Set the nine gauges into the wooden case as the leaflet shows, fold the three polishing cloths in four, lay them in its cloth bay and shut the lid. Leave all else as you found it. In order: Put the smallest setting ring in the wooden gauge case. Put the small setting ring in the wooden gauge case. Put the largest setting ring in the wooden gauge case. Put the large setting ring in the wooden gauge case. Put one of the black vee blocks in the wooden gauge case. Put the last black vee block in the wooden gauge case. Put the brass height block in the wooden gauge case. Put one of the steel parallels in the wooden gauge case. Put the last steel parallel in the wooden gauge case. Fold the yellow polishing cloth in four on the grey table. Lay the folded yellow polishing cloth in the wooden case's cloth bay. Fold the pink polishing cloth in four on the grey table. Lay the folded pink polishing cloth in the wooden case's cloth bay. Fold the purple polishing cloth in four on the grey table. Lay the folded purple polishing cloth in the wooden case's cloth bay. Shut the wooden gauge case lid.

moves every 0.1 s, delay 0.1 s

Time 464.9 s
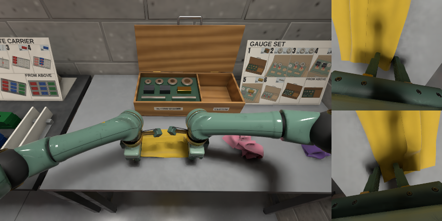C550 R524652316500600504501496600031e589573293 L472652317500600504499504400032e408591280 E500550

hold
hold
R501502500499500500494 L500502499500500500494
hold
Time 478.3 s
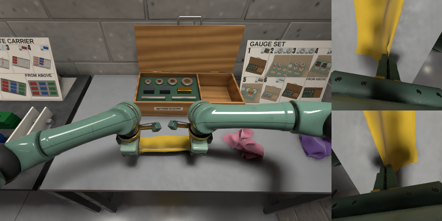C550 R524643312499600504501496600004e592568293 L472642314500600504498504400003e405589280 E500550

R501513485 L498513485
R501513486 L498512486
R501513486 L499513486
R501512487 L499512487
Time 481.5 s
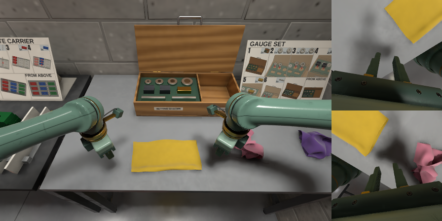C550 R548629310500600500567500574030e613556282 L447631311500600500565500424030e385577273 E500550

R516493509500516500500 L484495510500484500500
R511495506500510500500 L489496506500490500500
L496498502
hold
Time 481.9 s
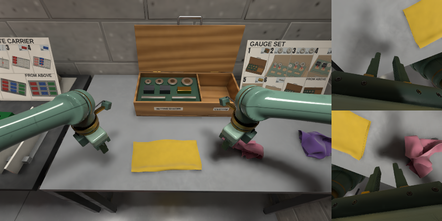C550 R553628313500600500577500563030e616554280 L443630314500600500576500435030e383575272 E500550

R500500500500500500500
R497500500500501500516
R481501500500507500500
R464501501500513500500
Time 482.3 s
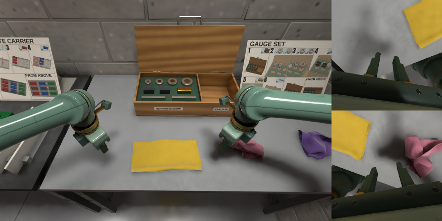C550 R550628313500600500580500560046e614554282 L443630314500600500576500434030e383575272 E500550

R454502502500516500500
R454502502500517500500
R455502502500517500500
R454501502500517501500
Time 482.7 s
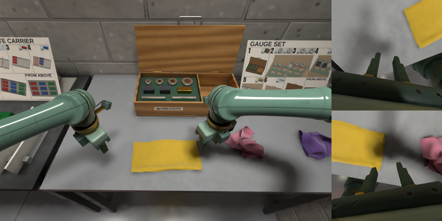C550 R531629314500600500592500539046e599556294 L443630314500600500576500434030e383575272 E500550

R454501502500516501500
R455502502500516500500
R456504501500517500500
R458506501500516501500
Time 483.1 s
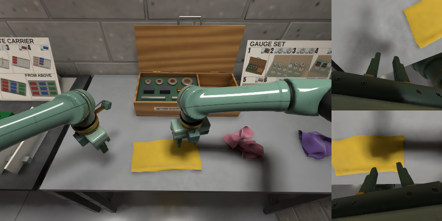C550 R512630315501600500599499516046e582557301 L443630314500600500576500434030e383575272 E500550

R461511500500511501500
R465515499501506501500
R478511498501503501500
hold
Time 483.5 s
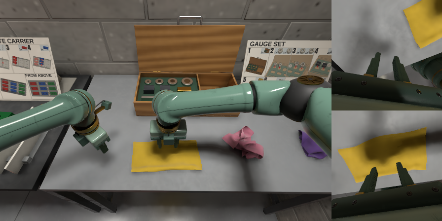C550 R499635314500600500600500504046e568561303 L443630314500600500576500434030e383575272 E500550

hold
hold
R500500500
hold
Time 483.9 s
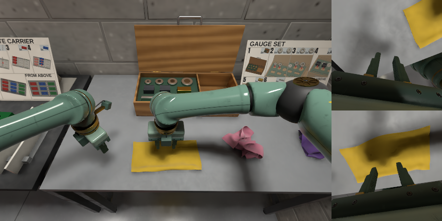C550 R499635315499600500600500504046e568561303 L443630314500600500576500434030e383575272 E500550

R500505500
R501514500
R501522500
R501525500500499499500
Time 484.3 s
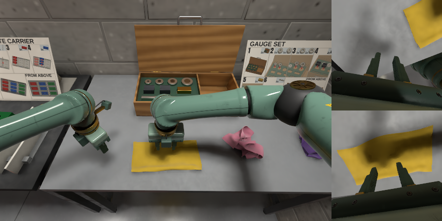C550 R499642315500600500600500505046e568564302 L443630314500600500576500434030e383575272 E500550

R500525500
R500524500
R501521500
R501515500
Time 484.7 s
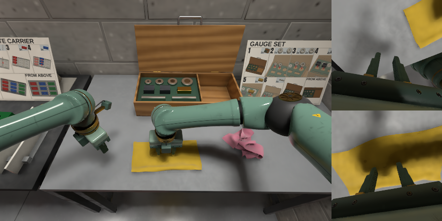C550 R499650315500600500600500505046e565570300 L443630314500600500576500434030e383575272 E500550

R500508500
hold
R500502499
hold
hold
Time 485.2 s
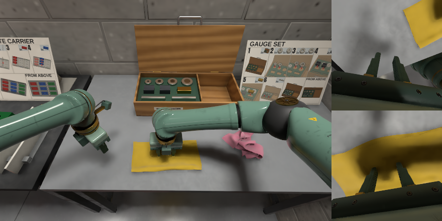C550 R499652315500600500600500505045e565571300 L443630314500600500576500434030e383575272 E500550

R500502499500500500495
hold
hold
hold
R500502499500500500494
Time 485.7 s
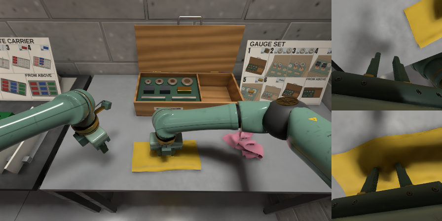C550 R498652315500600500600500505041e565571300 L443630314500600500576500434030e383575272 E500550

hold
hold
hold
R501502499500500500495
hold
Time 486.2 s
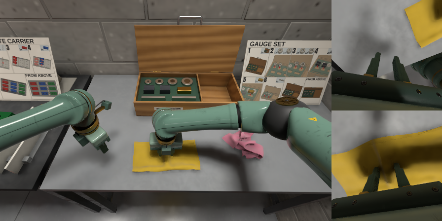C550 R498652315500600500600500505030e565571300 L443630314500600500576500434030e383575272 E500550

hold
hold
R500502499499500500495
hold
R501502500500500500500
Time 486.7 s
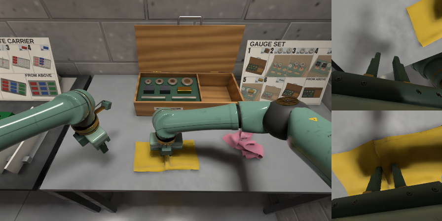C550 R498652315500600500600500505025e565572300 L443630314500600500576500434030e383575272 E500550

hold
R501502499500500500495
hold
hold
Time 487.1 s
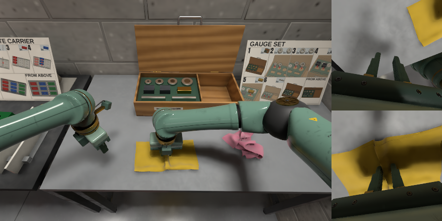C550 R499652315500600500600500505020e565572300 L443630314500600500576500434030e383575272 E500550

hold
R500502499500500500494
hold
hold
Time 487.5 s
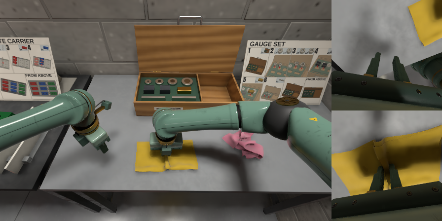C550 R498652315500600500600500505014e565572300 L443630314500600500576500434030e383575272 E500550

hold
R500502499500500500495
hold
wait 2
R501502500500500500494
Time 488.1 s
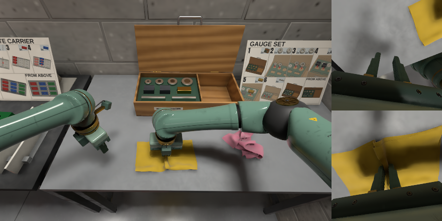C550 R498652315500600500600500506008e565572300 L443630314500600500576500434030e383575272 E500550

R501502500500500500494
hold
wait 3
R500496499
R500489499
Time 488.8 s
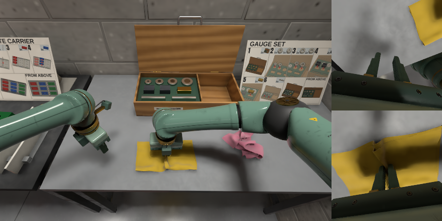C550 R499651315500600500600500506008e566571300 L443630314500600500576500434030e383575272 E500550

R500484500
R500483500
R500483500
R500483500
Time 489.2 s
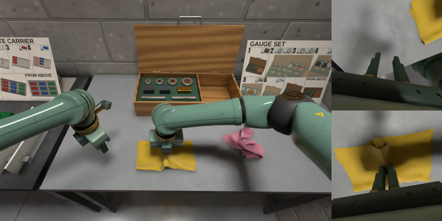C550 R499645315500600501600500506008e567567301 L443630314500600500576500434030e383575272 E500550

R500481501
R500479502
R500478503
R500477504499500500500
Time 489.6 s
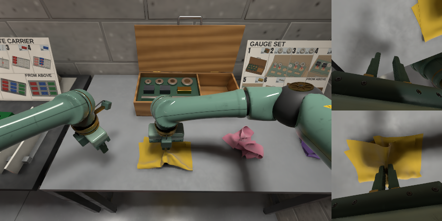C550 R499637316500600501600500506008e568562303 L443630314500600500576500434030e383575272 E500550

R500478504
R500478504
R500478503
R499477503
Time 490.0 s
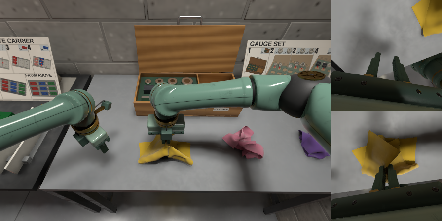C550 R499627318500600500600500505008e569556304 L443630314500600500576500434030e383575272 E500550

R500478503
R500478504
R500478504
R500479503
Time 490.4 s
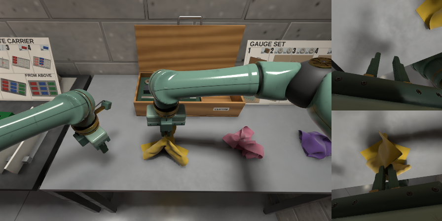C550 R499618319500600500600500506008e569550305 L443630314500600500576500434030e383575272 E500550

R500487501
R500495500
hold
hold
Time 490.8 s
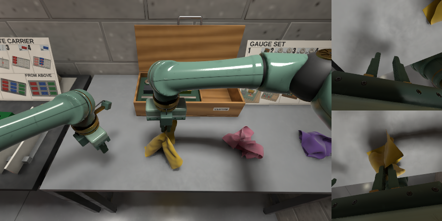C550 R499615320500600500600500505008e569547306 L443630314500600500576500434030e383575272 E500550

hold
hold
hold
hold
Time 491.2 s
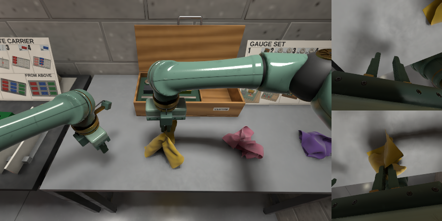C550 R499615320500600500600500506008e569547306 L443630314500600500576500434030e383575272 E500550

hold
hold
hold
hold
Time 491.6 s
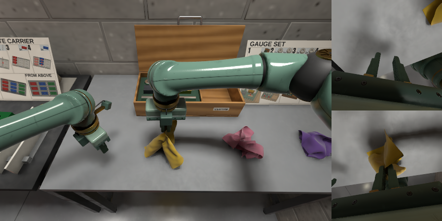C550 R499615320500600500600500506008e569547306 L443630314500600500576500434030e383575272 E500550

hold
hold
R490501500 L487495503
R480503500 L474490506
R474504499 L467488508
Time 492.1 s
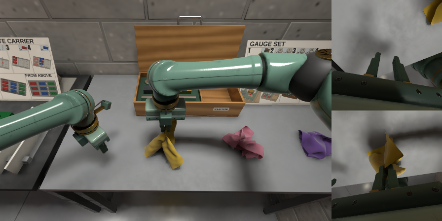C550 R496616320500600500600500506008e565548306 L439629315500600500576500434030e380573270 E500550

R474504499 L468488508
R476504499 L469487508
R477504499 L471488507
R479505499 L481492505
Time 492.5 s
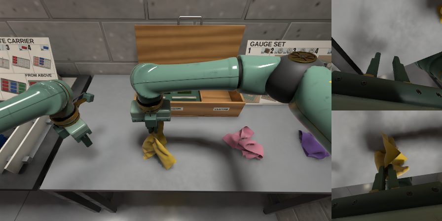C550 R486617320500600500600500505008e555549306 L426624318500600500576500434030e374567266 E500550

R482506499
R491507500 L499499500
R499507500
R507508500
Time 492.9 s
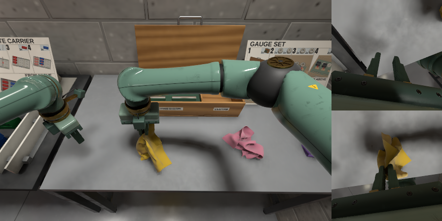C550 R480620320500600500600500506008e550552305 L423623319500600500575500434030e374566265 E500550

R513508499
R517507499
R519507500
R519507500e519507499
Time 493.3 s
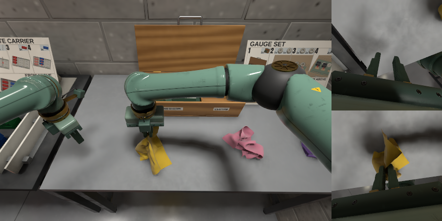C550 R485623319500600500600500506008e556553306 L423623319500600500575500434030e374566265 E500550

R519506499
R519506499
R519507499
R519507500
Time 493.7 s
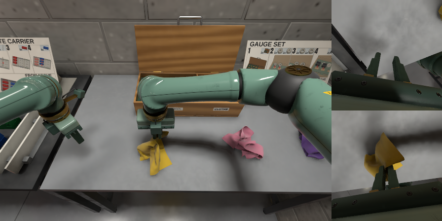C550 R493627319500600500600500506008e564556305 L423623319500600500575500434030e374566265 E500550

R519507500
R520507499
R519507499
R520508500
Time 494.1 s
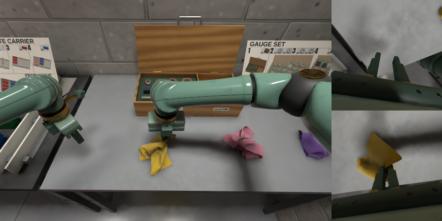C550 R501630319500600500600500506008e571557304 L423623319500600500576500434030e374566265 E500550

R520508500
R520509499
R519509499
R519509499
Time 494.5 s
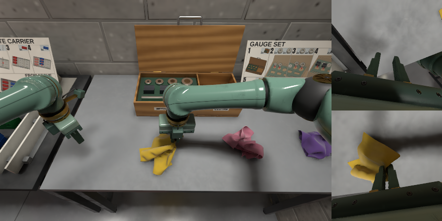C550 R509633319500600500600500506008e578559302 L423623319500600500576500434030e374566265 E500550

R519509500
R520510499
R519509499
R519509500
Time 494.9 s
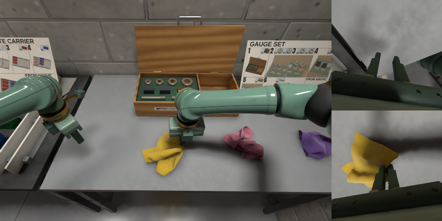C550 R517637319500600500600500506008e585561299 L423623319500600500576500434030e374566265 E500550

R519509500
R518510500
R518510499
R517511499
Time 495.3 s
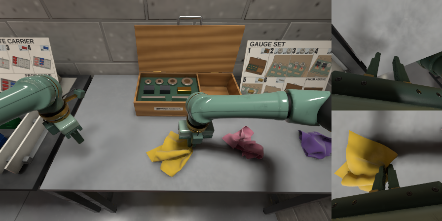C550 R524642319500600500600501506008e591563296 L423623319500600500576500434030e374566265 E500550

R517510499
R517510500
R516511499
R517511499
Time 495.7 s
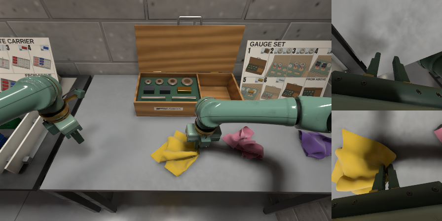C550 R531646319499600499600501506008e595565293 L423623319500600500576500434030e374566265 E500550

R516510500501500499500
R510506500
hold
hold
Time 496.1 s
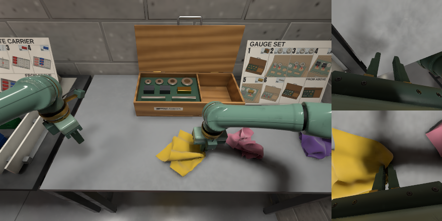C550 R536650319500600500600500506008e598566291 L423623319500600500576500434030e374566265 E500550

hold
hold
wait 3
R502498499500500500522
R504498499
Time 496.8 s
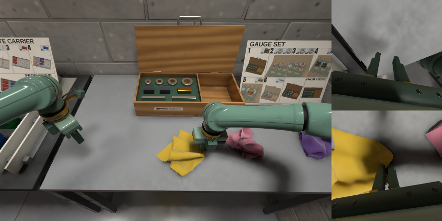C550 R537649319500600500600500506024e598566291 L423623319500600500576500434030e374566265 E500550

R506498500
R506495500
R508480500
R511466500500499501500
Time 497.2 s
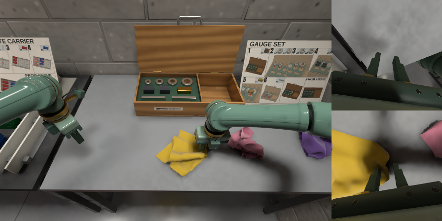C550 R539646319500600500600500506030e601564290 L423623319500600500576500434030e374566265 E500550

R512469501500493501500
R512479502499487500500
R511486502499483499500
R511486503500482500500 L500500500
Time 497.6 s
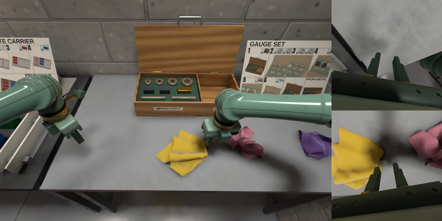C550 R544636320500600500598500521030e606558288 L423623319500600500576500434030e374566265 E500550

R511486503500483500500
R511486503500483500500
R511486503500483500500
R511486503500483500500
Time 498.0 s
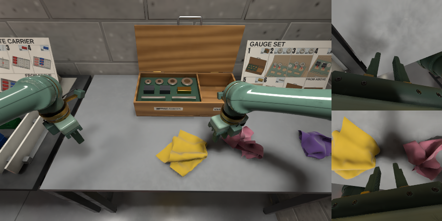C550 R549630321499600500589500545030e610555286 L423623319500600500576500434030e374566265 E500550

R511486503500483499500
R510486503500484499500
R506491502500490500500
R503497500500496500500
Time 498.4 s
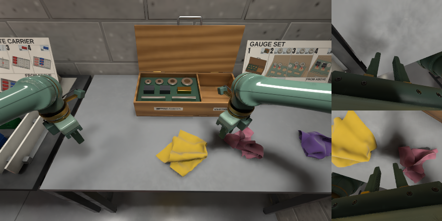C550 R553625323500600500578500563030e613552284 L423623319500600500576500434030e374566265 E500550

hold
hold
R494501502500493500503
R489502505500485500500
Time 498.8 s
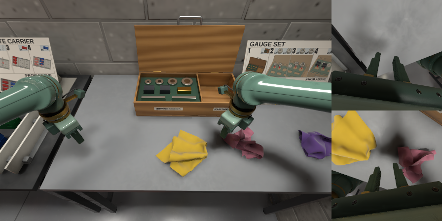C550 R552625323500600500575500566033e612553285 L423623319500600500576500434030e374566265 E500550

R487502506500482500500
R487502506500482500500
R487502506500481500500
R487502506500481500500
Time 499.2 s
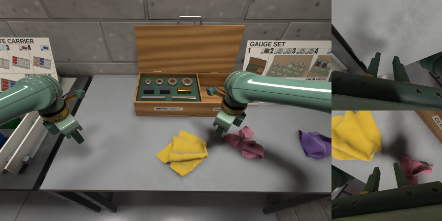C550 R547626326500600500555500584033e607554288 L423623319500600500576500434030e374566265 E500550

R487502506501482500500
R487503506501482500500
R487503505500482500500
R487502506500482500500
